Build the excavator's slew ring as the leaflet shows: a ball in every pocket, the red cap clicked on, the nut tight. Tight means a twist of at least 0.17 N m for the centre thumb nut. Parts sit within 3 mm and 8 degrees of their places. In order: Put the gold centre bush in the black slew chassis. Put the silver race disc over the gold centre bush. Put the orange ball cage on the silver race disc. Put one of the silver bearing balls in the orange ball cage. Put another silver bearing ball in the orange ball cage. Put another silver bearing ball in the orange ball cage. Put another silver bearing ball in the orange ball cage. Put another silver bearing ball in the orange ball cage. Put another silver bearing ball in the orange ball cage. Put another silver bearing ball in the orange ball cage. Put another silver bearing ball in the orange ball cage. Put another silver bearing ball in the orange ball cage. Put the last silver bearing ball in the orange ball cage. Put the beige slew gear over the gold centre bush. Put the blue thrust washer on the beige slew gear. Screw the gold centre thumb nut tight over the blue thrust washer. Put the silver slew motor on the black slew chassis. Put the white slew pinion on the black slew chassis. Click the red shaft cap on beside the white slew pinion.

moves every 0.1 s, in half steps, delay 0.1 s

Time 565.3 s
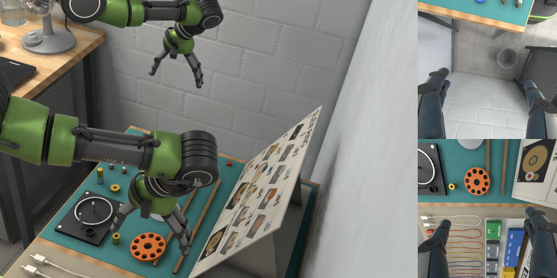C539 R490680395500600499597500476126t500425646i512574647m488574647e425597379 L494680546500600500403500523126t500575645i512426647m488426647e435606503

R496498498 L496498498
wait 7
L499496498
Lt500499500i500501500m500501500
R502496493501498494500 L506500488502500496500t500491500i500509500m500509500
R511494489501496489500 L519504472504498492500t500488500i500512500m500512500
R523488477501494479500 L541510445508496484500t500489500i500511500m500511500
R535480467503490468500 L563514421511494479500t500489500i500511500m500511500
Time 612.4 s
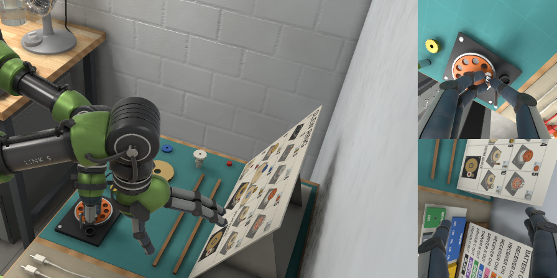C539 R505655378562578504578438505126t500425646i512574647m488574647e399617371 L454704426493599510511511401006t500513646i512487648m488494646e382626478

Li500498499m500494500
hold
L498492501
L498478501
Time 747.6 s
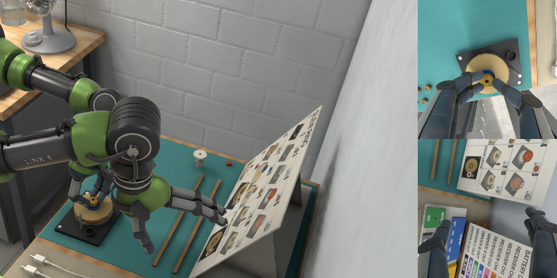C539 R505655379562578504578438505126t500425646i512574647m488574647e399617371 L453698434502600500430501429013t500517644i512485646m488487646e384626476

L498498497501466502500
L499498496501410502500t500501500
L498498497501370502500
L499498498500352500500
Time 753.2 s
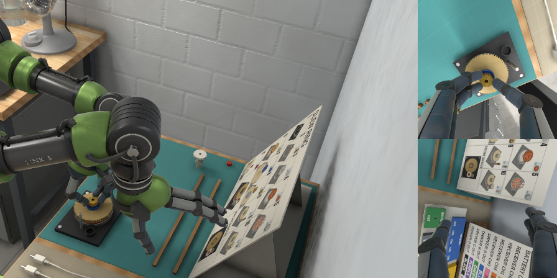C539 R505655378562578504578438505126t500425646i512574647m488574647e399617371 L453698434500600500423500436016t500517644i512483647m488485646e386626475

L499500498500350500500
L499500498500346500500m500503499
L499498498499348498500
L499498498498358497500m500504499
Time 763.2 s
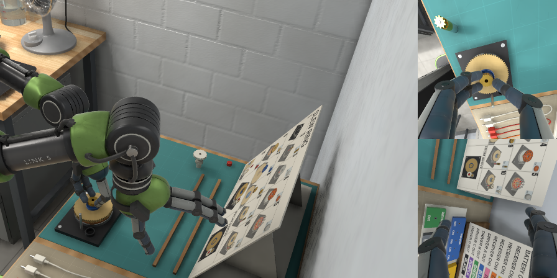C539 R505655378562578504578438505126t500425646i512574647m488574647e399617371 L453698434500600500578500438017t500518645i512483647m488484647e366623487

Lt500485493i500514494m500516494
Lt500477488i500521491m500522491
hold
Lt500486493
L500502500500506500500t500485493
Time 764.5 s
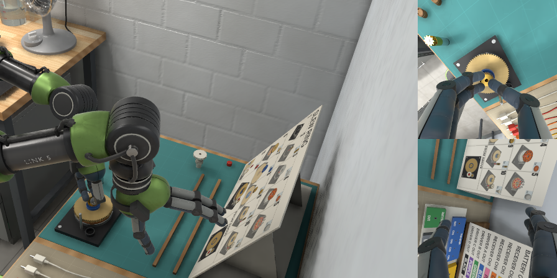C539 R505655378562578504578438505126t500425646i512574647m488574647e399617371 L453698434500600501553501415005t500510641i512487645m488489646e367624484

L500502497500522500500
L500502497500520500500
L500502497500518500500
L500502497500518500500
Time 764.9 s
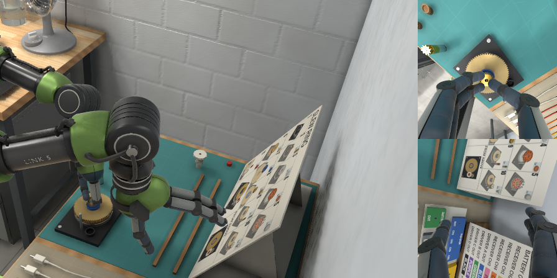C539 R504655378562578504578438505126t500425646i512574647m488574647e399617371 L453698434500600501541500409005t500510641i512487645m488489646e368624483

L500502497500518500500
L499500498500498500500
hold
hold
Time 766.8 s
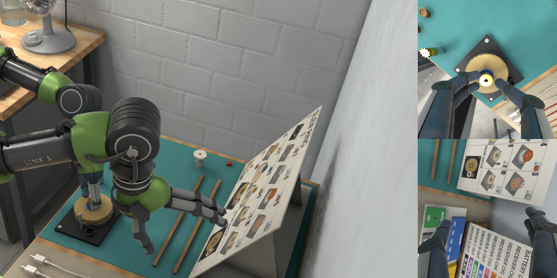C539 R505655378562578504578438505126t500425646i512574647m488574647e399617371 L453698433500600501538501407028t500523646i512479646m488478647e369624483

L496488505500502500500i500501500m500501500
L497478512500506500500t500497500i500502500m500502500
L498472530500518500500t500498499i500501500
L497472548500532500500t500495498i500504499m500504499
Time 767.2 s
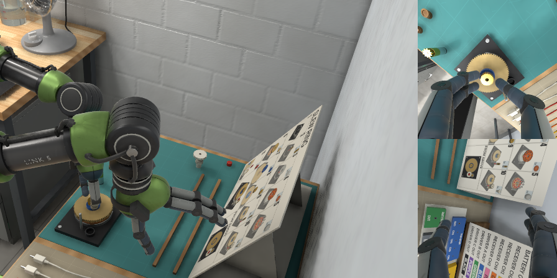C539 R505655378562578504578438505126t500425646i512574647m488574647e399617371 L453697434500600501537501407026t500522646i512479646m488479646e368624483

L495480562500542500500t500499500i500500501m500501500
L496486569500548500500t500497500i500502500m500502500
L495494572500550500500t500496499i500503499m500503499
L497498574500550500500t500501500i500501500m500500501
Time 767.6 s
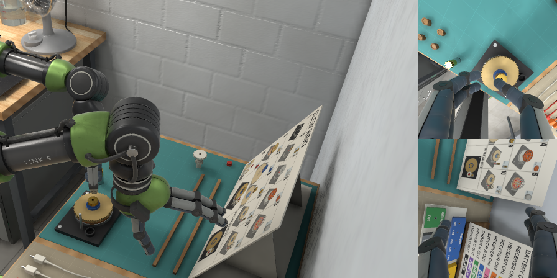C539 R505655378562578504578438505126t500425646i512574647m488574647e399617371 L452693443500600500518500402021t500519645i512481647m488481646e366624481

L495502575500548500500t500498499i500503499m500502499
L495506572500548500500t500501501i500499501m500499501
L494512561500540500500t500497499i500502499m500502499
L496518546501530502500t500502501i500499500m500499500
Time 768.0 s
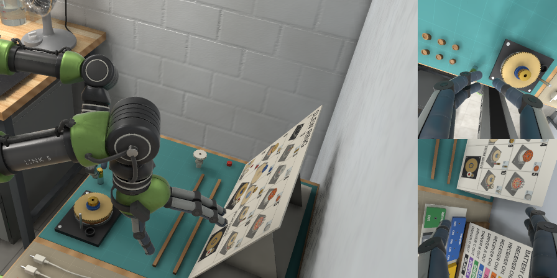C539 R505655378562578504578438505126t500425646i512574647m488574647e399617371 L452693455501600500490500400018t500517644i512483646m488483646e368624477

L497516528501518502500i500499500
Lm500499501
Li500499501
hold
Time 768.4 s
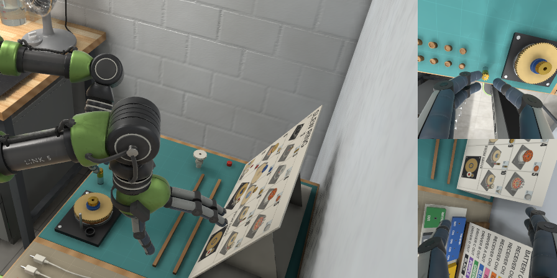C539 R505655378562578504578438505126t500425646i512574647m488574647e399617371 L452696461500600499476499403020t500519645i512482646m488482646e371625476

hold
L497510500
L497520502
L497530502
L498534501
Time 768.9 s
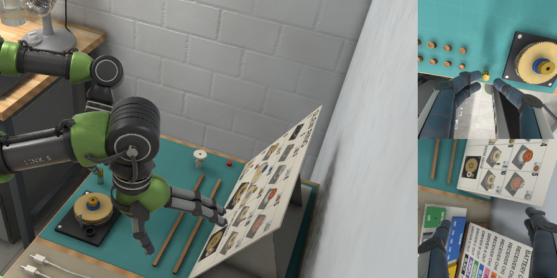C539 R505655378562578504578438505126t500425646i512574647m488574647e399617371 L452697461500600500476500403020t500519645i512482647m488482647e371625476

L497530500502498499500
L499522498
L497512500
hold
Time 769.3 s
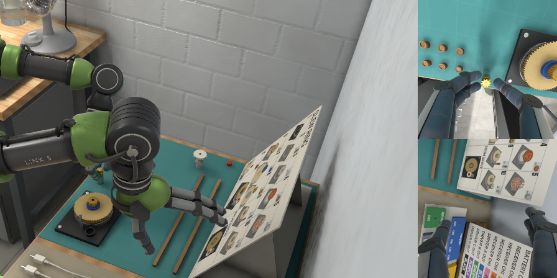C539 R505655378562578504578438505126t500425646i512574647m488574647e399617371 L452702462500600500477500403020t500519645i512482647m488482647e372625476

hold
Lt500496500i500505500m500505500
hold
Lt500496500i500506500m500506500
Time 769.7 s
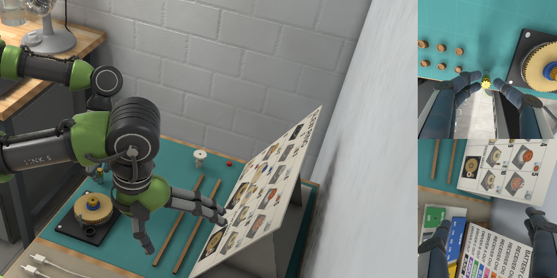C539 R505655378562578504578438505126t500425646i512574647m488574647e399617371 L451703462500600501477501403019t500519645i512482647m488482647e372625476

Lt500496500i500506500m500506500
Lt500496500i500506500m500506500
Lt500496500i500506499m500506499
Lt500501500i500501499m500503499
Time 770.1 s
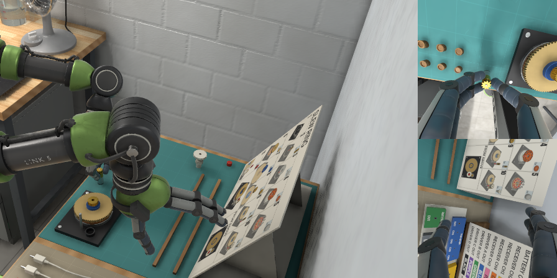C539 R505655378562578504578438505126t500425646i512574647m488574647e399617371 L451703462500600501477501403008t500514645i512488647m488489647e372625476

Lt500497498i500504498
Lt500494497i500505498m500504498
Lt500494498i500504499m500502499
L500496500t500496499
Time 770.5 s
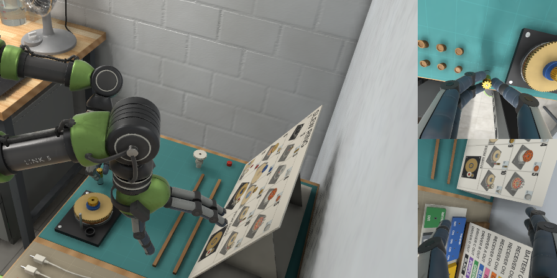C539 R505655378562578504578438505126t500425646i512574647m488574647e399617371 L451703462500600501477501403007t500514645i512489647m488491647e372625476

L499486498
L499470496500502500500
L499444486500508500500
L500422467500514500500
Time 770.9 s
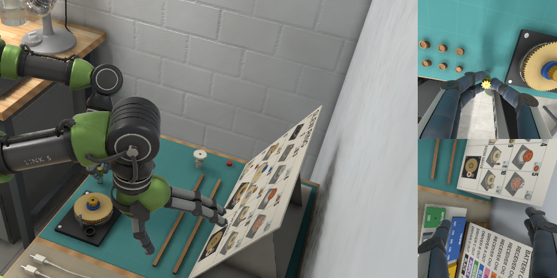C539 R505655378562578504578438505126t500425646i512574647m488574647e399617371 L452702461500600501477501403006t500514645i512489647m488491647e371625476

L500420434500520500500
L501432400500524500500
L504456375500524500500t500495499i500505498m500503499
L504476362498526501500t500495498
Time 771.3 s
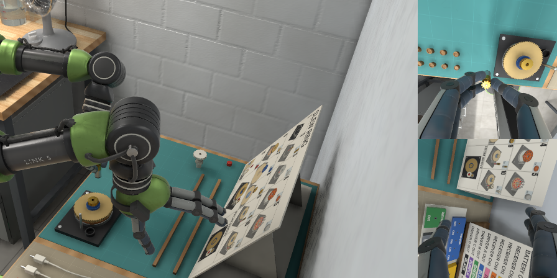C539 R505655378562578504578438505126t500425646i512574647m488574647e399617371 L452690453501600501468501405006t500514645i512489647m488491647e372625477

L504490355498526501500
L503502358498526501500
L503524376497524500500m500504498
L502546405497520500500i500506498
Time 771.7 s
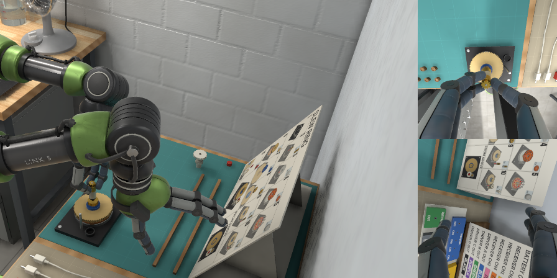C539 R505655378562578504578438505126t500425646i512574647m488574647e399617371 L453687430500600501454501411006t500513645i512489647m488491647e381626478

L499556443497516500500
L499550473
L498532491
hold
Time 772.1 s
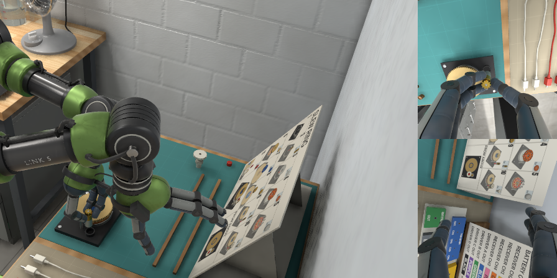C539 R505655378562578504578438505126t500425646i512574647m488574647e399617371 L454695418500600501446501416006t500513645i512489647m488491646e388626474

Lt500497499i500504498m500501500
hold
hold
L500502500504500505500
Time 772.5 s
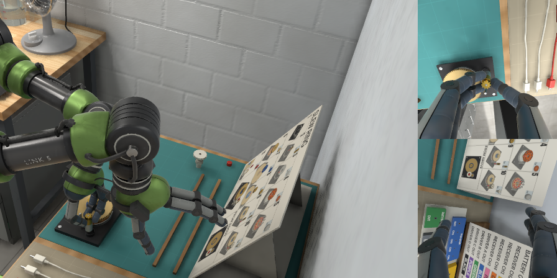C539 R504655378562578504578438505126t500425646i512574647m488574647e399617371 L453697418500600500445500416006t500513645i512489647m488491647e388626474

L504504499511500511500
L508508497517502515500
L506508498514502512500
hold
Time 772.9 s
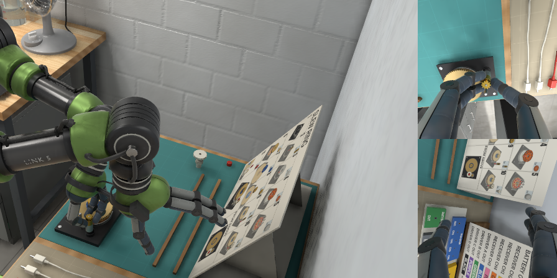C539 R504655378562578504578438505126t500425646i512574647m488574647e399617371 L454698418496600504445501417006t500513645i512489647m488491647e392625472

L500504500502500503500
hold
hold
L500500500499500498500
